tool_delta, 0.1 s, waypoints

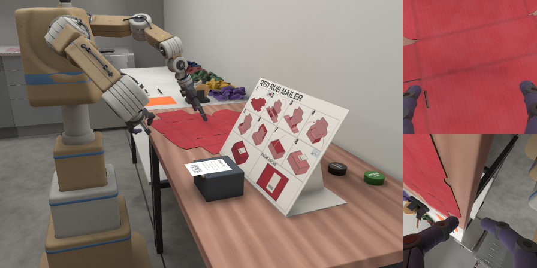R -225 453 1293, 9 60 79, -80 52 -30, 28, tips 0 -23 146, 0 22 146. L -7 447 1456, 39 91 13, 30 0 -95, 126, tips 0 75 146, 0 -74 147. Base. Camera 502, 0 35 94, 100 0 0

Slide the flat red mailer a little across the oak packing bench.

R501500500500500501499t500500499i500500500 L486500530500499500500t500500500 B500500500
